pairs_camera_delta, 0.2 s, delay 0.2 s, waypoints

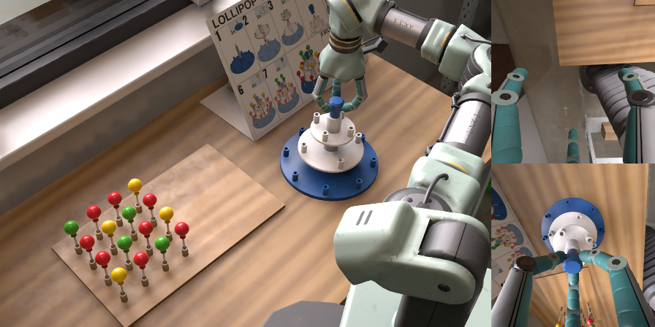R 187 -124 1379, 0 67 74, -4 74 -67, 26, tips 0 -21 146, 18 8 145, -18 11 146. L -256 331 758, 1 67 74, 31 -71 64, 142, tips 0 82 147, 71 -41 147, -71 -41 147. Base. Camera 1887, 0 -67 -74

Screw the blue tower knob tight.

R: position x=-1 y=+0 z=+0 rotation rx=+0.0 ry=+12.0 rz=+13.2 grip=-15 thumb thumb_x=+0 thumb_y=+15 thumb_z=-6 index index_x=-20 index_y=-4 index_z=-9 middle middle_x=+14 middle_y=-19 middle_z=-10 | L: position x=+0 y=+0 z=+0 rotation rx=+0.1 ry=+0.0 rz=+0.0 | base forward=+0 left=+0 turn_left=+0.1
